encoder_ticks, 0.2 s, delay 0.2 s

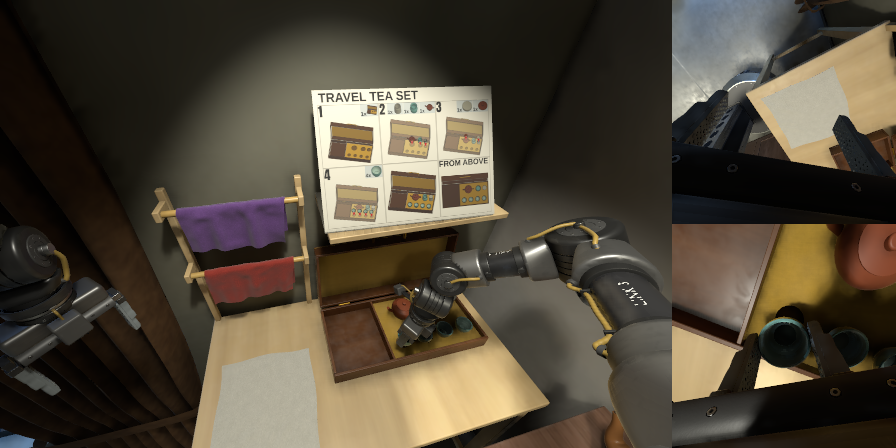R joints 80 47 -118 102 -46 -17 106, 483 -324 82, 15 10 -98, 56 -83 0, 49. L joints 127 44 -126 123 -69 17 -147, 448 317 362, 0 0 -100, 75 -66 0, 110. Torso joints 888. Base. Head -14 35. Camera 135 -22 781, 79 -20 -58, -25 -97 0
2963,2586,704,3214,1519,1857,3256,49,3496,2544,614,3444,1265,2245,371,110,888,0,0,2048,1886,2451

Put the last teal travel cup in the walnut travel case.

2940,2570,706,3166,1540,1868,3230,45,3496,2544,614,3445,1265,2244,373,110,888,0,0,2048,1886,2451
